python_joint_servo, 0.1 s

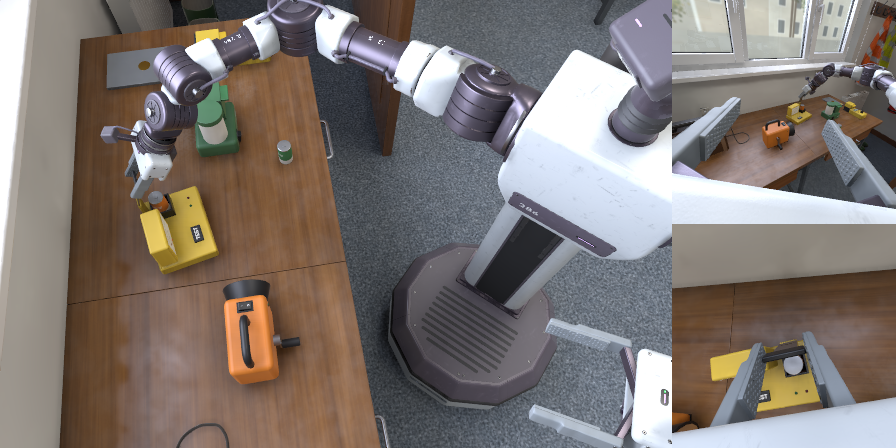R joints 112 91 -115 75 -52 -9 -76, 456 -743 167, 50 -32 -81, -54 -84 0, 44. L joints 62 52 -16 135 -52 14 -84, 418 56 492, 24 -96 -11, -96 -22 -19, 104. Torso joints 731. Camera 658 -75 1138, -35 -26 -90, -58 81 -1
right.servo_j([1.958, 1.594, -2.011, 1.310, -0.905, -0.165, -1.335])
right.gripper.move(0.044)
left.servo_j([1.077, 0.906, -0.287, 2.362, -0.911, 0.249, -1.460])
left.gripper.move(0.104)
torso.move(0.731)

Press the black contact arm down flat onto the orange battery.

right.servo_j([1.947, 1.687, -2.009, 1.443, -0.860, -0.222, -1.326])
right.gripper.move(0.041)
left.servo_j([1.076, 0.906, -0.287, 2.361, -0.912, 0.249, -1.461])
